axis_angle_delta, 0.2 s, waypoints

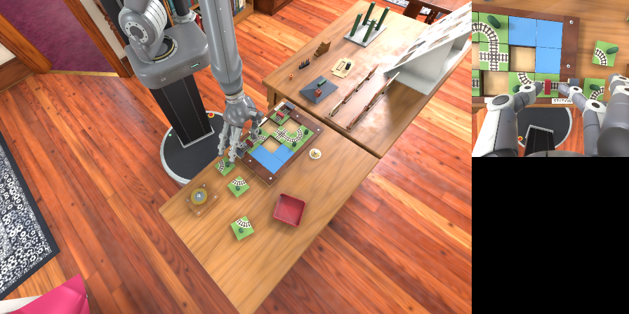R 455 143 62, 34 1 -94, 28 -96 9, 29, tips 0 -27 176, 30 111 167, 0 25 178, -30 112 167. Base. Camera 835 -41 753, -43 14 -89, 47 88 -9

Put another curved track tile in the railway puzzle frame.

position: 1.3 -1.3 1.4; rotation: -0.40 0.47 -0.79 1.2; gripper: 3.0; thumb: 0.0 -0.1 0.0; index: 0.0 1.3 -0.9; middle: 0.0 0.1 0.0; ring: 0.0 1.2 -0.9
base: 0.0 0.0 0.0
